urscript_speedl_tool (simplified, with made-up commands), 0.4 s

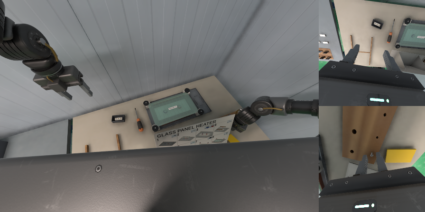R 457 706 227, 0 100 0, 77 0 -63, 25. L -325 352 252, 0 100 0, 98 0 22, 70. Base. Camera 1601, 0 87 49, 100 0 0

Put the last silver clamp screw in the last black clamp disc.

right: speedl(in_tool([0.000, 0.000, 0.018, 0.00, 0.00, 0.00]), a=5)
right: rq_move(196)
left: speedl(in_tool([0.000, 0.000, 0.000, 0.00, 0.00, 0.00]), a=5)
left: rq_move(93)
set_base([0.000, 0.000, 0.000])
